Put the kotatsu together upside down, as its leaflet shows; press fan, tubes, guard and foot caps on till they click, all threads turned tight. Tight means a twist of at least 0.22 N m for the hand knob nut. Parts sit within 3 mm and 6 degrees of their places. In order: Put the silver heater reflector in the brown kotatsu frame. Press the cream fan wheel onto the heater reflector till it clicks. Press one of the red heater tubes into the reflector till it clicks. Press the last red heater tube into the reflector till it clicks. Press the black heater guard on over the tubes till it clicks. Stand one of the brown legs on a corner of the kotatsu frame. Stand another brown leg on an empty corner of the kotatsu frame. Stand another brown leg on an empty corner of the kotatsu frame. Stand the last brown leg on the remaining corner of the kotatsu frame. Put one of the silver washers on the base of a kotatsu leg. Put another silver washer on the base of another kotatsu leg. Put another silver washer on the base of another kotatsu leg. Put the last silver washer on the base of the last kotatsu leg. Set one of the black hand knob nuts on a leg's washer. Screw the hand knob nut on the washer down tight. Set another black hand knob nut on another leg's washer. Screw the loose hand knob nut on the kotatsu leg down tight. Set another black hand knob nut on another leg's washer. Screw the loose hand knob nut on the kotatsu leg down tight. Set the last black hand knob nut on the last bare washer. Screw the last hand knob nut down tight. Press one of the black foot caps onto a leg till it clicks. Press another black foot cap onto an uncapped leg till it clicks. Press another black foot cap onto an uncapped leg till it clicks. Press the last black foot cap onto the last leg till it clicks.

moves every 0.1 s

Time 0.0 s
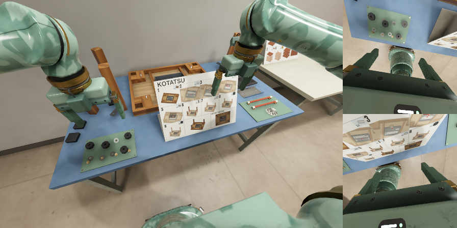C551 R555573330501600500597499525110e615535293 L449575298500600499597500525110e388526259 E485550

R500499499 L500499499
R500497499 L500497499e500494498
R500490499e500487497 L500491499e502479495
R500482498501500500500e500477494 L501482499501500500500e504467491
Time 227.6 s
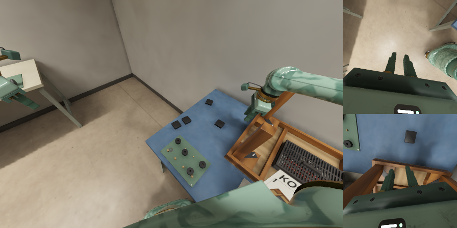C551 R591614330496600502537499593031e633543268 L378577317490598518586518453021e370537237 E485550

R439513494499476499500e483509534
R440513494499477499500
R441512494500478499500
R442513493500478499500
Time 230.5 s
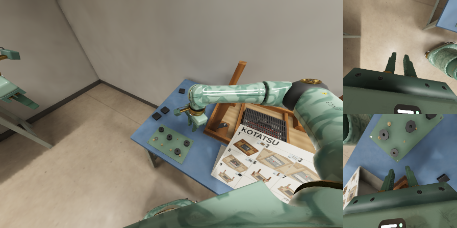C551 R528628325500600500456500590031e597557306 L378577317490598518586518453021e370537237 E485550

R478506501500499500503
R459511502
R444515503500499500500
R434518502501499500500
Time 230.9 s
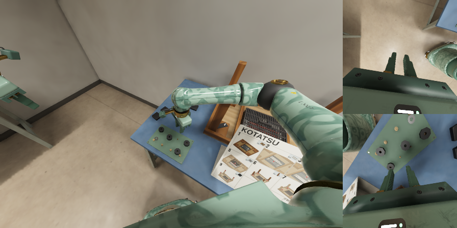C551 R510633326500600499455501589034e582561311 L378577317490598518586518453021e370537237 E485550

R432518503501499500500
R432518503501498500500
R438519503
R455525501501499501503
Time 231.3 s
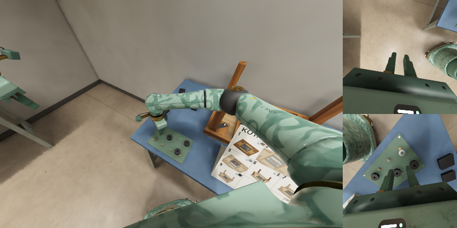C551 R483642328501600500453501588034e554568312 L378577317490598518586518453021e371537237 E485550

R473531501
R489531501
R497524500
R500514500
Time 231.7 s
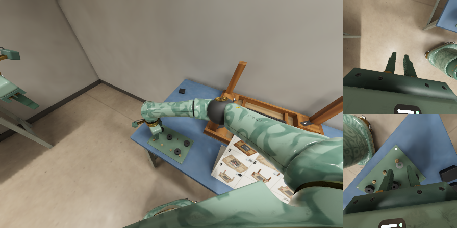C551 R479653328500600500453500588037e544575307 L378577317490598518586518453021e370537237 E485550

hold
hold
hold
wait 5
R501509499
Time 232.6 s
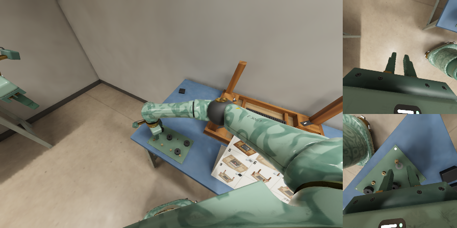C551 R479654328500600500453500588037e544575307 L378577317490598518586518453021e370537237 E485550

R501519498
R501522498499500500500
R500516500
R500509500
